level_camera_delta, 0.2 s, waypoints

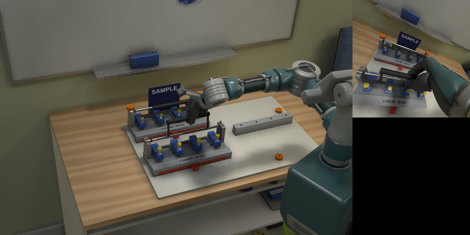R 94 1032 1360, -19 98 -2, -11 0 99, 0, tips 15 43 123, 24 52 126, 6 49 124, -10 43 56, -22 42 51. Camera 1197, 3 60 80, 100 -4 0

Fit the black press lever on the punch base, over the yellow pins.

R504509490500500500500t500514494i498493497m500496497r500500500l500500500
